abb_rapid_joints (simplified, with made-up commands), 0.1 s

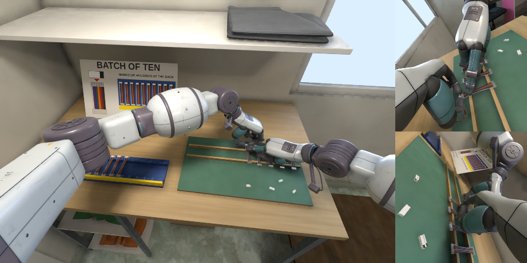R joints 56 69 -58 114 53 -21 -14, 662 -283 19, 45 0 -89, 50 83 25, 0, tips 44 96 117, 41 137 149, 8 49 80. L joints 90 13 -82 75 85 -54 -29, 720 -204 19, -4 0 -100, -10 99 0, 3, tips 24 -41 133, 27 -73 136, 9 -55 78. Torso joints 469. Base. Head 0 46. Camera 200 0 631, 70 0 -71, 0 -100 0
T_ROB_R: MoveAbsJ [56.1,69.4,-57.6,113.7,52.9,-21.3,-14.1], v10, fine, tool0;
T_ROB_R: g_MoveTo 0.0;
T_ROB_R: Set_thumb [44.5,95.9,117.1];
T_ROB_R: Set_index [40.7,136.7,149.0];
T_ROB_R: Set_middle [7.7,49.4,80.4];
T_ROB_L: MoveAbsJ [89.9,12.8,-81.7,74.9,85.5,-53.6,-29.0], v10, fine, tool0;
T_ROB_L: g_MoveTo 3.0;
T_ROB_L: Set_thumb [23.6,-41.0,133.1];
T_ROB_L: Set_index [26.8,-73.3,135.7];
T_ROB_L: Set_middle [8.9,-55.4,78.4];
Set_torso [468.6];
Set_base [0.0,0.0,0.0];
Set_head [-0.1,45.7];

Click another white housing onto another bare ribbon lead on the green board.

T_ROB_R: MoveAbsJ [56.9,68.1,-58.2,113.2,51.3,-26.1,-14.5], v100, fine, tool0;
T_ROB_R: Set_thumb [44.5,96.3,117.6];
T_ROB_R: Set_index [45.4,119.4,153.8];
T_ROB_R: Set_middle [7.7,49.4,80.3];
T_ROB_L: MoveAbsJ [90.0,12.7,-81.7,74.7,85.5,-53.7,-29.2], v30, fine, tool0;
T_ROB_L: g_MoveTo 0.0;
T_ROB_L: Set_thumb [25.0,-47.8,130.1];
T_ROB_L: Set_index [28.0,-66.6,132.5];
T_ROB_L: Set_middle [8.9,-54.6,79.0];
Set_base [0.1,0.1,0.0];
